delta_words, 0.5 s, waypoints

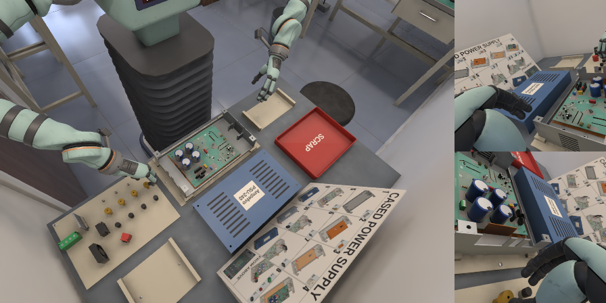R -191 662 255, -1 100 0, 99 1 -16, 26, tips 13 20 104, 18 59 105, 4 59 105. L 149 579 554, -45 86 -23, -15 19 97, 78, tips 12 6 104, 18 -84 105, 3 -85 106. Base. Camera 731, 7 88 48, 100 -8 0

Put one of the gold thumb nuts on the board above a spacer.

R down 35 near 2 tipaway 0 open 1t500500500i500500500m500500500 L near 1t500501500i500499500m500500499 B500500500
